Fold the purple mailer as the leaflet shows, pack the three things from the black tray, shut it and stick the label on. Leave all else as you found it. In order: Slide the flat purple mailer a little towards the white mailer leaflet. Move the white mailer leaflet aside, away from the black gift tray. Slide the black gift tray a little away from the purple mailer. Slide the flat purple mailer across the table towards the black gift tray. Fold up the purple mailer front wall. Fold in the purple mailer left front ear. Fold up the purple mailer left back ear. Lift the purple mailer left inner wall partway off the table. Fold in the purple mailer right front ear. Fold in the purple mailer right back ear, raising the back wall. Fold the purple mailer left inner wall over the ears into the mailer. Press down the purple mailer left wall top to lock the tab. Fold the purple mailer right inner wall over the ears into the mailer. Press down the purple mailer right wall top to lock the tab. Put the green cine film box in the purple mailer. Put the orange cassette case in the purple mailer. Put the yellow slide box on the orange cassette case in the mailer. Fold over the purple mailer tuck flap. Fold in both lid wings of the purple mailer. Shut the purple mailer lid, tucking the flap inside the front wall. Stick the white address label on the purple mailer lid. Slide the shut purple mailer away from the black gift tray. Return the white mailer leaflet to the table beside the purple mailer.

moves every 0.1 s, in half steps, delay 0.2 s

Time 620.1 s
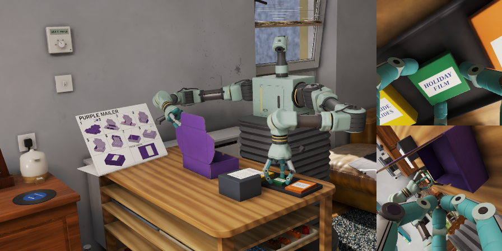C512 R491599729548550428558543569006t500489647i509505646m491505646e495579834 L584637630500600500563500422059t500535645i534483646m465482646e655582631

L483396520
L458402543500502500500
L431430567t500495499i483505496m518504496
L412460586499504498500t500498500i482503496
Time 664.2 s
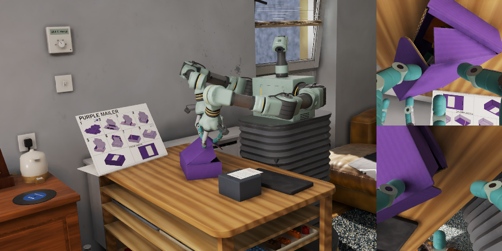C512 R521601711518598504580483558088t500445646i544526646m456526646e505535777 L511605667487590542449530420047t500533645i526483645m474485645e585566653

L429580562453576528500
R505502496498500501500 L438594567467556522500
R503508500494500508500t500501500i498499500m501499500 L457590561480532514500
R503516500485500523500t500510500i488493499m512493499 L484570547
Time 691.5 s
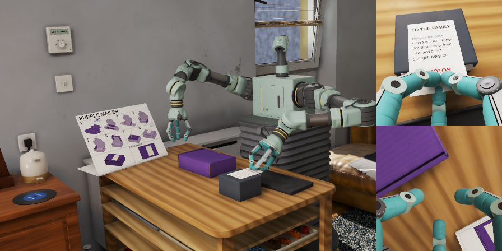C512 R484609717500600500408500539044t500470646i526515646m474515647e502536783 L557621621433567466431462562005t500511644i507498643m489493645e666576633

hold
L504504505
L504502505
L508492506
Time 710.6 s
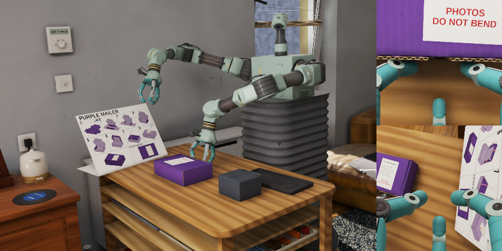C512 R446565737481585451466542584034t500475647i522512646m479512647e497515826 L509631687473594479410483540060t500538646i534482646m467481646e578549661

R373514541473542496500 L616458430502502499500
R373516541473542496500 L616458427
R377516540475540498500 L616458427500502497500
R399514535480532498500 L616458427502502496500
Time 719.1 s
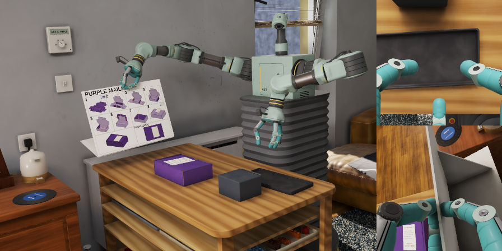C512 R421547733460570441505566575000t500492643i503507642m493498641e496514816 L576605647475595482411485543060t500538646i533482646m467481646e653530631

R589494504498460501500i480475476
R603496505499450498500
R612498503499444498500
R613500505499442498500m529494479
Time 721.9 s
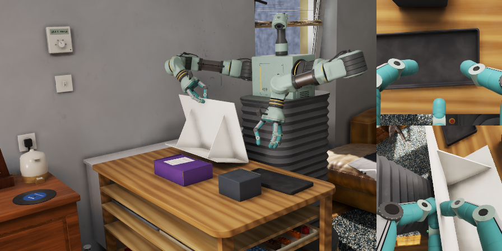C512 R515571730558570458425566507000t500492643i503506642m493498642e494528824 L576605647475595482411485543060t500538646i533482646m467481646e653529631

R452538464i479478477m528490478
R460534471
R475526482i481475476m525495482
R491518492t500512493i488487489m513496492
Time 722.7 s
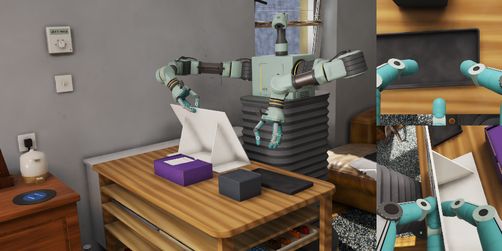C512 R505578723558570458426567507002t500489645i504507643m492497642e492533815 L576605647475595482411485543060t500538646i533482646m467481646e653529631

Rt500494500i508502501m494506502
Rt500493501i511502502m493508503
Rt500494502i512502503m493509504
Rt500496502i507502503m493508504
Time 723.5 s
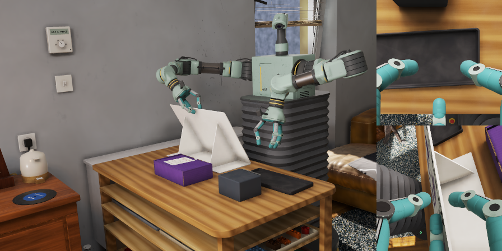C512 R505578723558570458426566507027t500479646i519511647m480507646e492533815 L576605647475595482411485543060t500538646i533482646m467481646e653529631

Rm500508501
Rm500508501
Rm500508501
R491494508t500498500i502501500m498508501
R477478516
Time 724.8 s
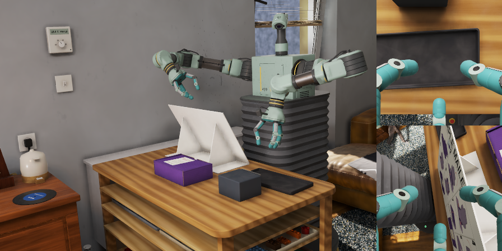C512 R505557738558570458425566507063t500460646i534520647m466520647e496523829 L576605647475595482411485543060t500538646i533482646m467481646e653529631

R534496526
hold
hold
hold
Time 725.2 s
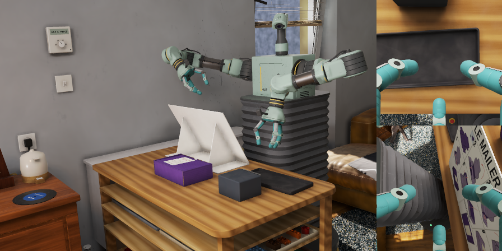C512 R512555744558570458425566507065t500459646i535520647m465520646e498523836 L576605647475595482411485543060t500538646i533482646m467481646e653529631

hold
hold
hold
hold
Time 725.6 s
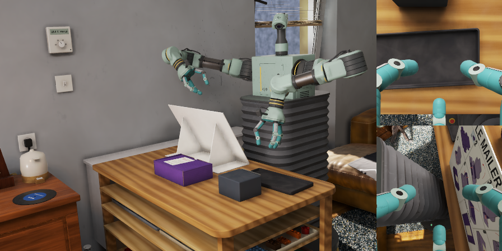C512 R512555744558570458425566507065t500459646i535520647m465520646e498523836 L576605647475595482411485543060t500538646i533482646m467481646e653529631

hold
hold
hold
hold
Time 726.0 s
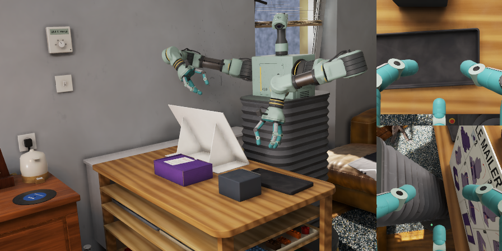C512 R512555744558570458425566507065t500459646i535520647m465520646e498523836 L576605647475595482411485543060t500538646i533482646m467481646e653529631

done
